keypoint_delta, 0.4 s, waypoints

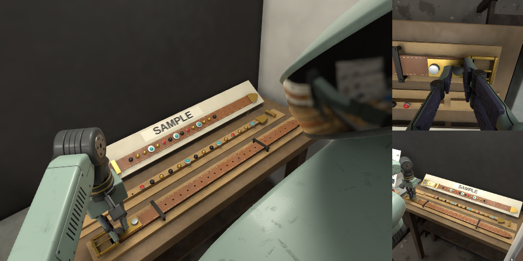R -230 535 356, 0 100 0, -77 0 -64, 18. Base. Camera 576, -5 60 80, 100 8 0

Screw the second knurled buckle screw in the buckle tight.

R500499500502500514498500486 B500500500
